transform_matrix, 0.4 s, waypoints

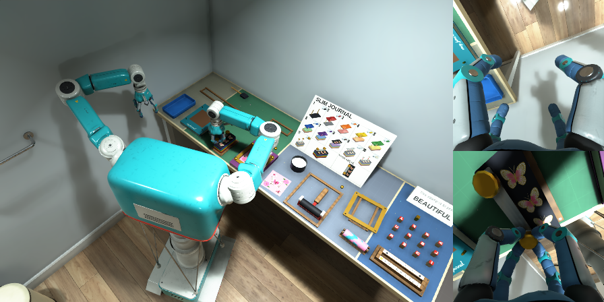R 440 -31 67, 1 0 -100, -98 20 -1, 17, tips 0 -15 122, 15 0 122, 0 16 122, -15 0 122. L 404 343 208, -1 0 -100, -100 0 1, 93, tips 0 53 123, 53 0 124, 0 -53 123, -54 0 123. Base. Camera -486 -414 1194, 60 21 -77, 33 -94 -1
right matrix: -0.200 -0.980 0.008 0.440 -0.980 0.200 -0.002 -0.031 0.000 -0.008 -1.000 0.067; gripper: 0.017; thumb: 0.000 -0.015 0.122; index: 0.015 0.000 0.122; middle: 0.000 0.016 0.122; ring: -0.015 0.000 0.122
left matrix: -0.001 -1.000 -0.007 0.404 -1.000 0.001 0.001 0.343 -0.001 0.007 -1.000 0.208; gripper: 0.093; thumb: 0.000 0.053 0.123; index: 0.053 0.000 0.124; middle: 0.000 -0.053 0.123; ring: -0.054 0.000 0.123
base: 0.000 0.000 0.000

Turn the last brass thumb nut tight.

right matrix: -0.923 -0.385 0.010 0.440 -0.385 0.923 -0.003 -0.031 -0.008 -0.007 -1.000 0.066; gripper: 0.002; thumb: 0.000 0.000 0.113; index: -0.007 0.000 0.109; middle: 0.000 -0.005 0.109; ring: 0.007 0.000 0.108
left matrix: -0.001 -1.000 -0.006 0.404 -1.000 0.001 0.001 0.344 -0.001 0.006 -1.000 0.208; thumb: 0.000 0.054 0.123; index: 0.054 0.000 0.124
